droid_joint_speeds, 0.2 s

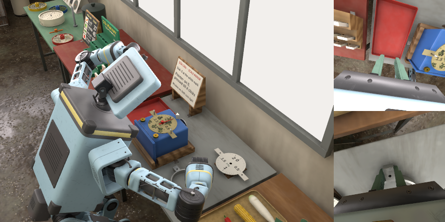R joints 122 70 -111 122 -100 73 -36, 410 -332 14, -1 1 -100, -100 0 1, 26. L joints 129 64 -72 117 -75 110 -125, 426 321 265, 1 0 -100, -1 -100 0, 30. Torso joints 353. Base. Camera -245 -1228 1397, 38 68 -62, 86 -50 -2

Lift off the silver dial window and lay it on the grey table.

[0.01, 0.00, 0.01, 0.02, -0.01, 0.02, 0.06, 0.62, 0.00, 0.01, 0.00, 0.01, 0.00, 0.00, 0.00, 0.73, 0.000, 0.000, 0.000, 0.00]
